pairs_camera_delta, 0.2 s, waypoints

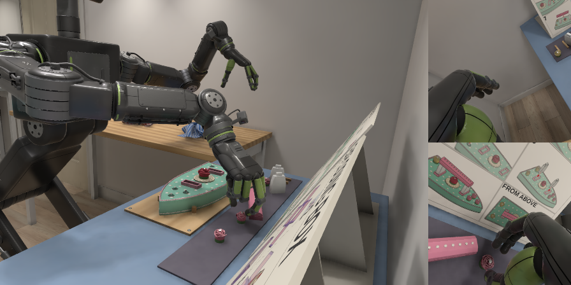R 60 133 636, -7 97 24, 72 21 -66, 31, tips 16 24 124, 23 69 125, 6 70 125, -10 40 66, -21 39 59. L 89 -211 1112, -6 97 24, -92 -15 37, 96, tips 15 12 123, 21 -106 124, 4 -106 125, -13 -107 122, -28 -104 102. Base. Camera 1104, 6 -97 -24

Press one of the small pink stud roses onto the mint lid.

R: position x=+0 y=+15 z=+3 rotation rx=+0.0 ry=+0.0 rz=+0.0 grip=-6 thumb thumb_x=-1 thumb_y=+5 thumb_z=+0 index index_x=+0 index_y=-4 index_z=+0 middle middle_x=+0 middle_y=-4 middle_z=+0 ring ring_x=+0 ring_y=+0 ring_z=+0 little little_x=+0 little_y=+0 little_z=+0 | base forward=+0 left=+0 turn_left=+0.0
